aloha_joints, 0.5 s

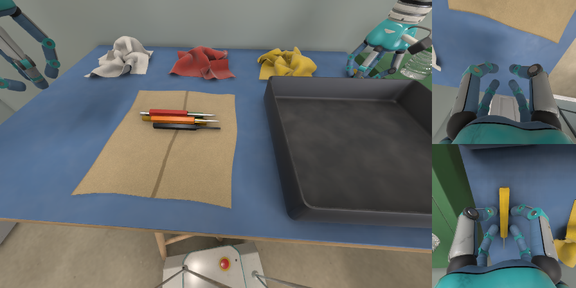R joints 61 63 -79 65 94 -66 -17, 514 -471 15, -1 2 -100, 87 50 0, 36, tips 0 -25 123, 25 0 123, 0 25 123, -24 0 123. L joints 73 60 -77 110 -95 79 -68, 430 233 118, 0 0 -100, -69 -72 0, 29, tips 0 21 123, 21 0 123, 0 -21 123, -21 0 123. Torso joints 466. Base. Head -9 52. Camera 151 -11 253, 61 -9 -79, -15 -99 0
[1.281, 1.041, -1.345, 1.916, -1.654, 1.383, -1.193, 0.23, 0.000, 0.021, 0.123, 0.021, 0.000, 0.123, 0.000, -0.021, 0.123, -0.021, 0.000, 0.123, 1.061, 1.100, -1.384, 1.134, 1.648, -1.158, -0.298, 0.28, 0.000, -0.025, 0.123, 0.025, 0.000, 0.123, 0.000, 0.025, 0.123, -0.024, 0.000, 0.123, 0.466, 0.000, 0.000, 0.000, -0.150, 0.902]

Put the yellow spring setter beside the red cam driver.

[1.281, 1.041, -1.345, 1.916, -1.654, 1.383, -1.193, 0.23, 0.000, 0.021, 0.123, 0.021, 0.000, 0.123, 0.000, -0.021, 0.123, -0.021, 0.000, 0.123, 1.061, 1.100, -1.384, 1.135, 1.647, -1.157, -0.297, 0.20, 0.000, -0.019, 0.123, 0.020, 0.000, 0.123, 0.000, 0.020, 0.123, -0.019, 0.000, 0.123, 0.466, 0.000, 0.000, 0.000, -0.150, 0.902]
